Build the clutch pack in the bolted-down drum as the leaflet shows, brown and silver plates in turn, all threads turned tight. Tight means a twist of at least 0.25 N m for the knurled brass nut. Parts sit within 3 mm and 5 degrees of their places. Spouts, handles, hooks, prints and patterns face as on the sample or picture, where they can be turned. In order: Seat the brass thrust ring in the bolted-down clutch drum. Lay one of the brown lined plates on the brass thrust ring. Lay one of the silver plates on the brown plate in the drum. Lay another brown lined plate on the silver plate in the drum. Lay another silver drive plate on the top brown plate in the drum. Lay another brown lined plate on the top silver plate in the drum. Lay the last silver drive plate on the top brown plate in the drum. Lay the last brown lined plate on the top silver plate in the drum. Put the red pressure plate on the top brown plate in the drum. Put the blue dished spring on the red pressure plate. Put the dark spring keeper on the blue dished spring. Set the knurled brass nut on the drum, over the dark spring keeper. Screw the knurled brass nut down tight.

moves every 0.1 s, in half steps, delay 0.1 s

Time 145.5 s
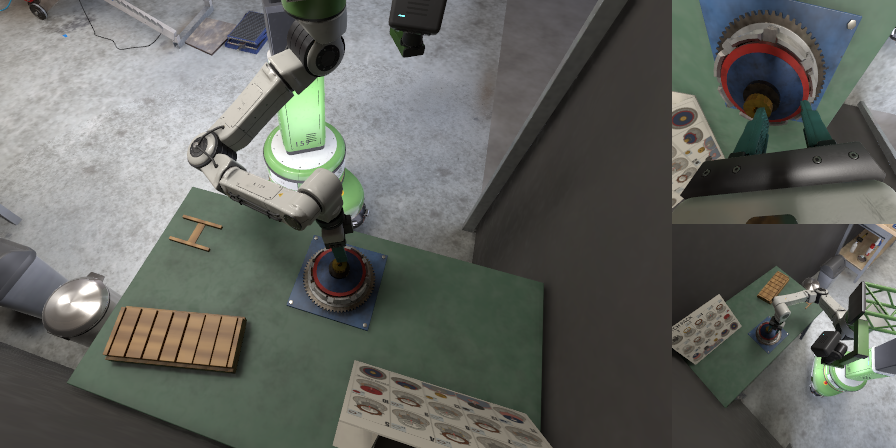C559 R505714357521597485496516599046e423676405

R519510468
R499510463
R482510468
R467510482
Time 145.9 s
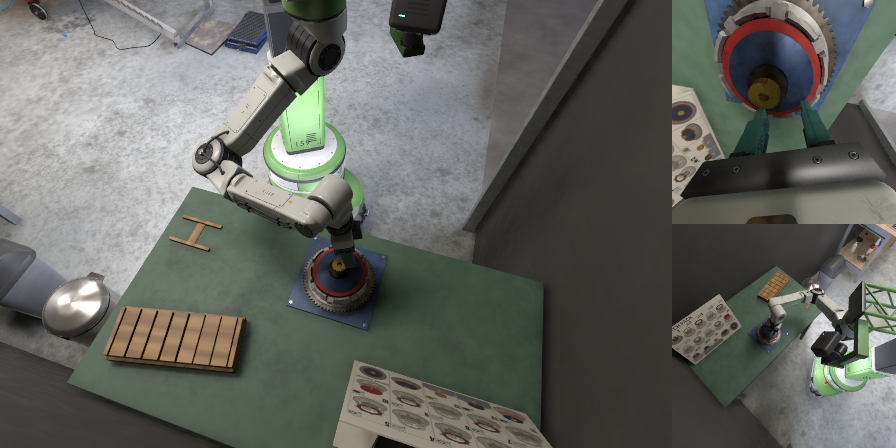C559 R509715352521597486496515599045e426675400

R461510500
R466510519
R482510533
R500510539
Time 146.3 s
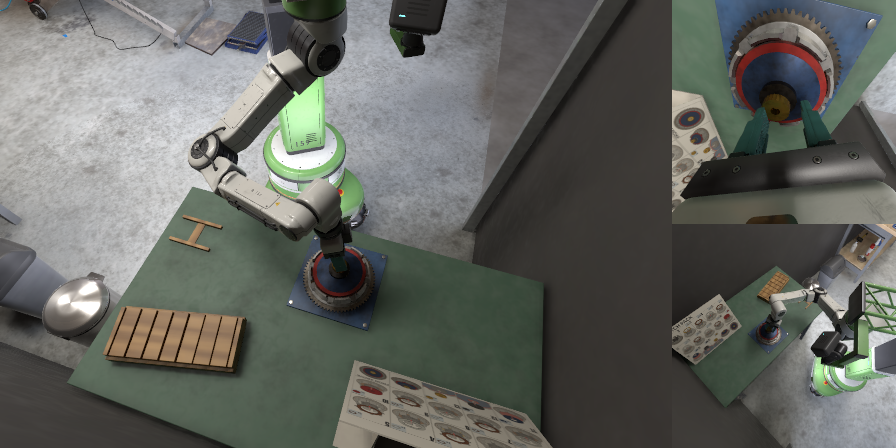C559 R503715352521597486496516599046e423675404

R519508534
R534508522
R540510502
R534510481
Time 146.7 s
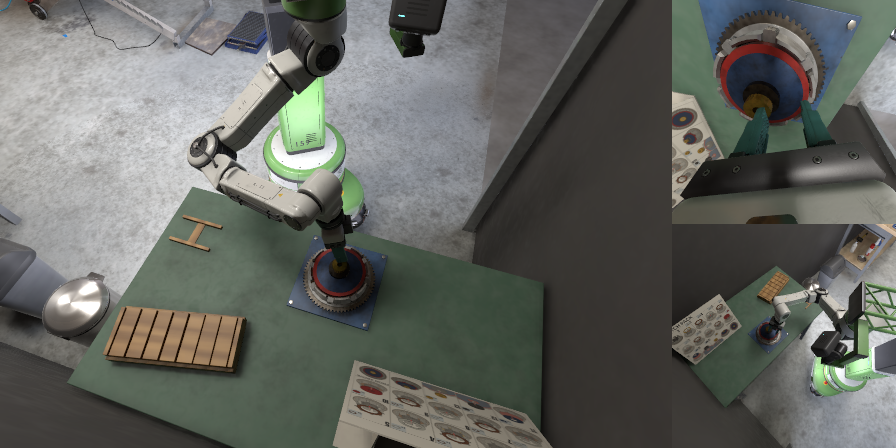C559 R505715358521597486496516599046e423676405

R519510468
R501510463
R482510468
R466510480
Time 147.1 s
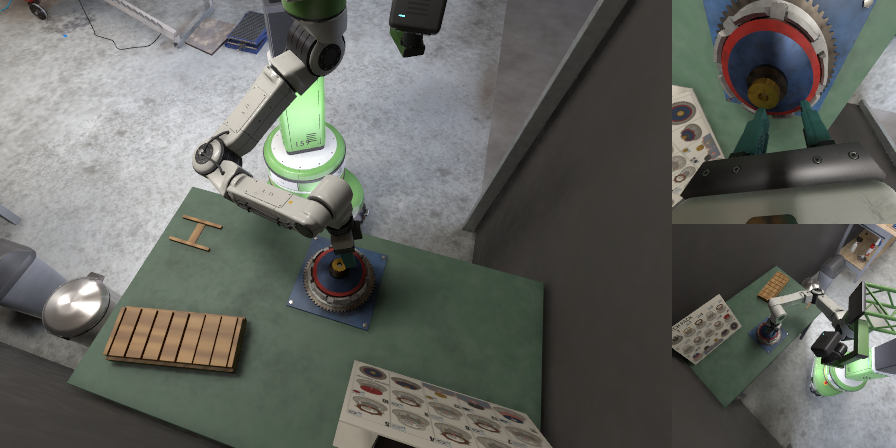C559 R509715353521597486496515599045e426675400

R461510500
R466510521
R480510534
R500510539
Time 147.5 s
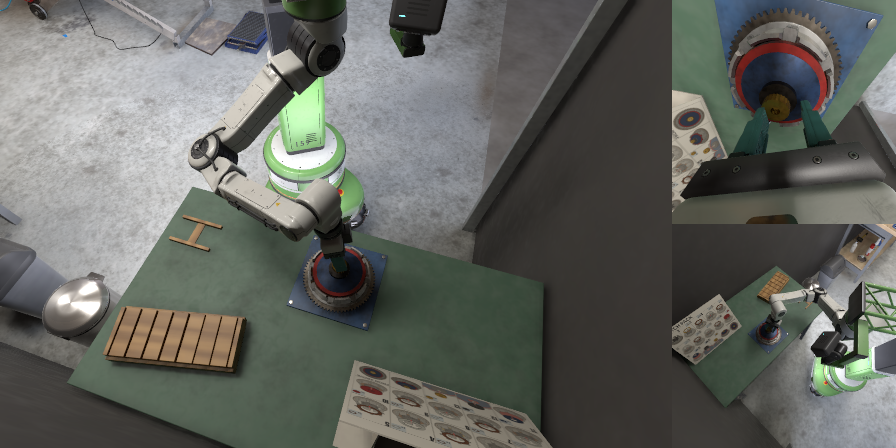C559 R503715352521597486496516599046e423675405

R519508534
R534508522
R540510502
R534510481
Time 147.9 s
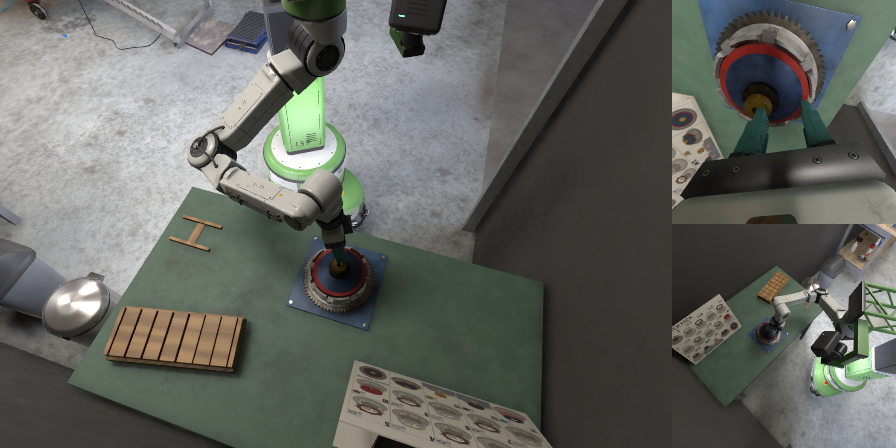C559 R505715358521597486496516599045e423676406

R520510466
R499510461
R480510468
R467510482
